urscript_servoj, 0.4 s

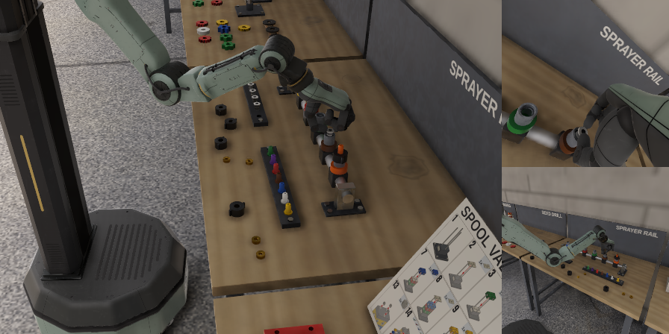R joints 29 37 84 15 -82 -22, 735 -286 922, 8 -4 -100, 99 -8 9, 5, tips 23 38 129, 24 70 131, 8 54 76, -14 52 68. Torso joints 580. Base. Camera 502 -1509 1685, 2 82 -58, 100 -3 -1
servoj([0.5108, 0.6511, 1.4718, 0.2641, -1.4346, -0.3859])
rq_move(244)
set_thumb([0.023, 0.038, 0.129])
set_index([0.024, 0.070, 0.131])
set_middle([0.008, 0.054, 0.076])
set_ring([-0.014, 0.052, 0.068])
set_torso([0.580])
set_base([0.000, 0.000, 0.0000])

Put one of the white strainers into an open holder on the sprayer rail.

rq_move(230)
set_thumb([0.023, 0.033, 0.130])
set_index([0.023, 0.078, 0.131])
set_middle([0.008, 0.053, 0.082])
set_ring([-0.014, 0.050, 0.073])
set_base([0.000, 0.000, 0.0001])
